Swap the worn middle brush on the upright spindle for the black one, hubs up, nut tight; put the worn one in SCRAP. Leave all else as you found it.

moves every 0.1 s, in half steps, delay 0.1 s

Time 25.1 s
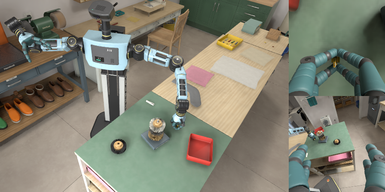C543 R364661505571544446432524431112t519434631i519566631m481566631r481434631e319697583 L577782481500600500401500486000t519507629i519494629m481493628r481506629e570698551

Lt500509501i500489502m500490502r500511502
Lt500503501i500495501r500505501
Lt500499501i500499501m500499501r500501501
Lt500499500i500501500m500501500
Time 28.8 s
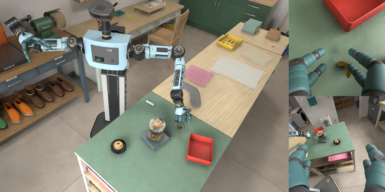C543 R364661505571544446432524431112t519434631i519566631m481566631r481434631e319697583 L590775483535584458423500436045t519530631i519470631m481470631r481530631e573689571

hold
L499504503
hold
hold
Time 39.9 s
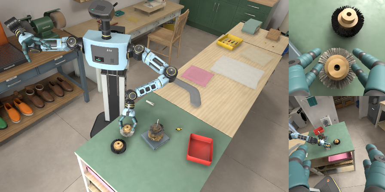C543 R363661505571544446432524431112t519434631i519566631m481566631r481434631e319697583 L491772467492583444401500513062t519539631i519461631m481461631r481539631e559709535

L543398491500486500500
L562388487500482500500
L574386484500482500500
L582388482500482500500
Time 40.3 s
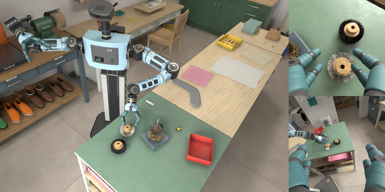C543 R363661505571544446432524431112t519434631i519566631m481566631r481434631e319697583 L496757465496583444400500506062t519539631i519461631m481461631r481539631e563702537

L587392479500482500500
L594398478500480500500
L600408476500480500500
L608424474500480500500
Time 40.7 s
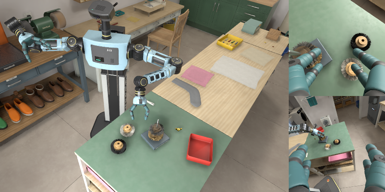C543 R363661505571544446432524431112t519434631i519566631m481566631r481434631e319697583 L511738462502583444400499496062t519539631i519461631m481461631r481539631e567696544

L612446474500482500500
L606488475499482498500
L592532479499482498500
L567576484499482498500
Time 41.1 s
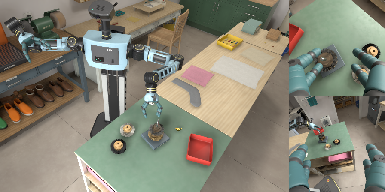C543 R363661505571544446432524431112t519434631i519566631m481566631r481434631e319697583 L529728457508583445401499485062t519539631i519461631m481461631r481539631e569693549

L545600490499482498500
L523600496500486500500
L510582501500488500500
L502548503
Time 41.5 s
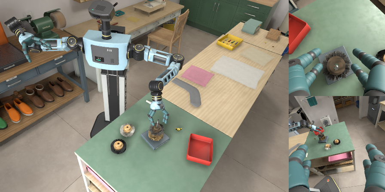C543 R363661505571544446432524431112t519434631i519566631m481566631r481434631e319697583 L539743455514583446403500475062t519539631i519461631m481461631r481539631e570695551

hold
hold
L499500503
hold
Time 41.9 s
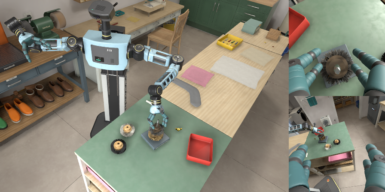C543 R363661505571544446432524431112t519434631i519566631m481566631r481434631e319697583 L539749455515583446404499472062t519539631i519461631m481461631r481539631e569696550

hold
L499508503t500488500i500512500m500512500r500489500
L499518503r500488500
L499524503t500488500i500512500m500512500r500488500
L501522502t500487500i500512500m500513500r500487500
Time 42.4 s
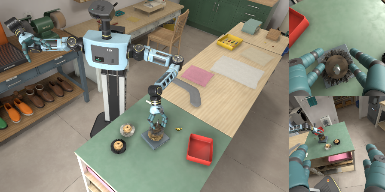C543 R363661505571544446432524431112t519434631i519566631m481566631r481434631e319697583 L539750455515583446404500472046t519530632i519468631m481468632r481532632e569696550

Lt500494500i500512500m500512500r500488500
L501506502t500494500i500505500m500501500r500497500
Lt500496500i500505500m500500499r500499499
Lt500495498i500504498m500510497r500491497
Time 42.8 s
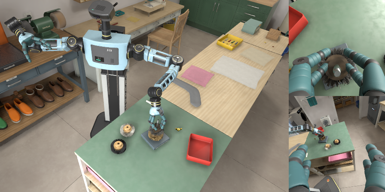C543 R363661506571544446432524431112t519434631i519566631m481566631r481434631e319697583 L539753455515583446404499472023t519520632i519481631m481475632r481525633e569696550

Lt500492497i500511496m500518495r500483495
Lt500489494i500517492m500525491r500476491
Lt500490496i500516493m500525491r500475491
Li500510496
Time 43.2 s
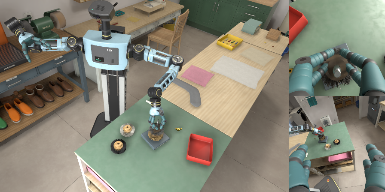C543 R363661505571544446432524431112t519434631i519566631m481566631r481434631e319697583 L539753455515583446404500472004t519511628i519490628m481476632r481524632e569697550

L499488503t500500501i500501500m500521493r500479493
L499466503t500506502i500491503m500511497r500489497
L499434503t500508503i500489504m500508498r500492498
L501402502t500504501i500493502m500511497r500489497
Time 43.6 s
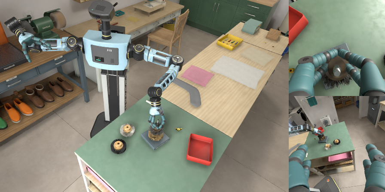C543 R363661505571544446432524431112t519434631i519566631m481566631r481434631e319697583 L539752455515583446404500472000t519509628i519493626m481476632r481524632e569696550

L500382500t500496499i500505498m500519494r500481494
L500372500t500491496i500514494m500525491r500475491
L504382500
L513400499499496498500t500496498i500507497
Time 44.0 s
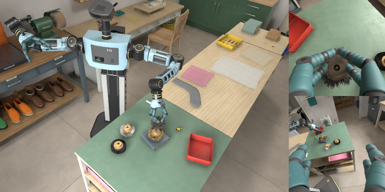C543 R363661505571544446432524431112t519434631i519566631m481566631r481434631e319697583 L539734455515583446404499472000t519509628i519493627m481476632r481524632e569694550

L538432494497492499500t500500501i500501500m500521493r500479493
L570464485496488498500t500506503i500491504m500510497r500489497
L598494477495486499500t500507503i500489504m500508498r500492498
L614516473494484497500t500504501i500493502m500511497r500489497
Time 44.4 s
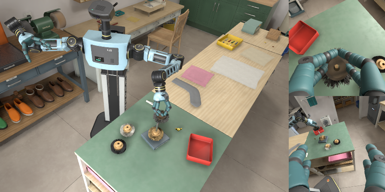C543 R363661505571544446432524431112t519434631i519566631m481566631r481434631e319697583 L544720453517582446405500469000t519510628i519494627m481476632r481524632e569692549

L620532471494484497500t500496498i500504498m500519494r500481494
L622542470494484497500t500491496i500513494m500525491r500475491
L621550473494484497500
L618556475494484497500
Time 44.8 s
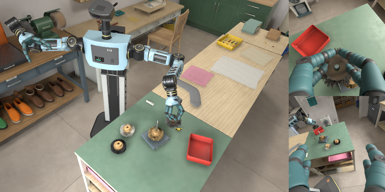C543 R364661505571544446432524431112t519434631i519566631m481566631r481434631e319697583 L564724448523581445408499460001t519509628i519492627m481476632r481524632e570693551

L615560474493482495500t500501500i500501500m500521493r500479493
L613562475493482495500t500506503i500491504m500511497r500490497e494510478
L612566474493482495500t500508503i500489504m500508498r500492498e490512471
L609570476494484494500t500504502i500494503m500511497r500489497e486514464
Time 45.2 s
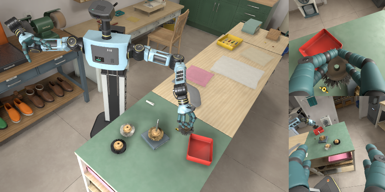C543 R364661505571544446432524431112t519434631i519566631m481566631r481434631e319697583 L581733444529579445412499453000t519509627i519494626m481476632r481524632e569694550

L604574476494484494500t500496498i500506498m500519494r500480494
L598576477494484494500t500490496i500514494m500525491r500474491
L580574483495484496500i500512494
L557566490495488496500t500496498
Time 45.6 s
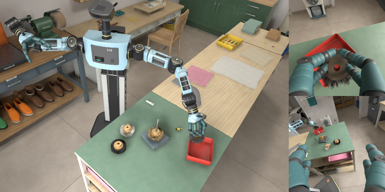C543 R364661505571545446432524431112t519434631i519566631m481566631r481434631e319696583 L602747439536576446417500444000t519509628i519493627m481476632r481523632e566697543

L532548495t500501500i500501500m500521493r500480493
L513526499498496497500t500507502i500491503m500511497r500490497
Lt500507503i500489504m500508498r500493498
L499500503t500504502i500493503m500511497r500489497
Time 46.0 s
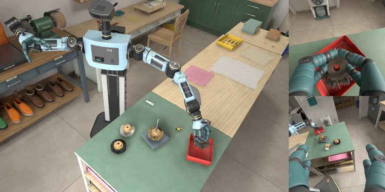C543 R364661505571545446432524431112t519434631i519566631m481566631r481434631e319696583 L610756437540575447421500439000t519510628i519494627m481476632r481524632e563701538

Lt500496499i500505498m500519494r500481494
Lt500490496i500513494m500525491r500475491
Lt500492496
Lt500496498i500507497
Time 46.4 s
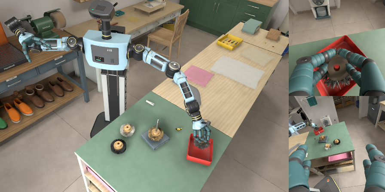C543 R364661505571545446432524431112t519434631i519566631m481566631r481434631e319696583 L610756437541574447421500439000t519509628i519493627m481476632r481524632e563701537

Lt500501500i500501500m500521493r500480493
Lt500507503i500491504m500510498r500490498
L498496501t500508503i500489504m500508498r500492498
Lt500504502i500493502m500511497r500489497
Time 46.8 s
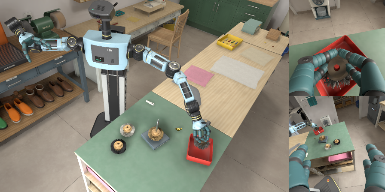C543 R364661505571545446432524431112t519434631i519566631m481566631r481434631e319696583 L610756437541574447421500439004t519512629i519491628m481476632r481524632e563701537

Lt500495498i500506497m500520493r500480493
Lt500490496i500514494m500526490r500475490
hold
L498502504t500496498i500507497
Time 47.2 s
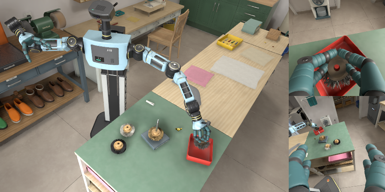C543 R364661505571545446432524431112t519434631i519566631m481566631r481434631e319696583 L610756437541574447421500439000t519508627i519495626m481476632r481524631e563701537

L499518505t500500501i500501500m500521493r500479493
L499538505t500506502i500491503m500511497r500490497
L500556507t500508503i500489504m500508498r500492498
L498566508t500504501i500493502m500511497r500489497
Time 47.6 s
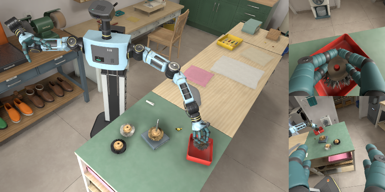C543 R364661505571545446432524431112t519434631i519566631m481566631r481434631e319696583 L610759437541574447421500439000t519509628i519494627m481476632r481524631e562702537

L497556506t500496498i500505498m500519494r500481494
L499542505t500490496i500513494m500525491r500475491
L498530504t500492497r500475491
L499522503i500507497
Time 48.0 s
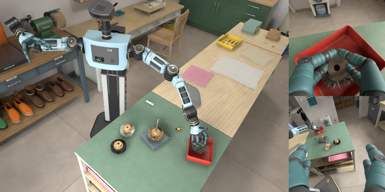C543 R364661505571545446432524431112t519434631i519566631m481566631r481434631e319696583 L610770438541574447421500439000t519508627i519494626m481476632r481524631e561706535

L499514503t500501500i500501500m500521493r500479493
Lt500507502i500492503m500511497r500489497
Lt500508503i500489504m500508498r500492498
Lt500504502i500493503m500511497r500489497
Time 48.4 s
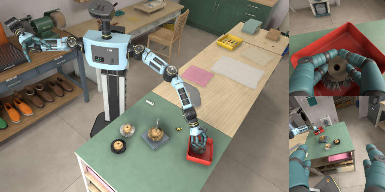C543 R364661505571545446432524431112t519434631i519566631m481566631r481434631e319696583 L610772438541574447421500439004t519511628i519492627m481476632r481524632e559707534

Lt500496499i500505498m500520494r500480494
L499498503t500490496i500514494m500525491r500475491
Lt500495497i500509496m500522492r500478492
Lt500511502i500491502m500508497r500493497
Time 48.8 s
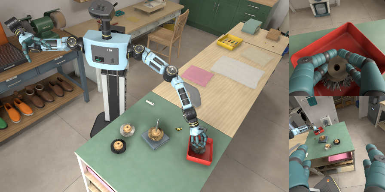C543 R364661505571545446432524431112t519434631i519566631m481566631r481434631e319696583 L610772438541574447421500439000t519508627i519495626m481476632r481524631e559707534

Lt500524504i500472505m500491499r500509499
Lt500528504i500468505m500485500r500515500
Lm500484500r500516500
Lm500490500r500510500
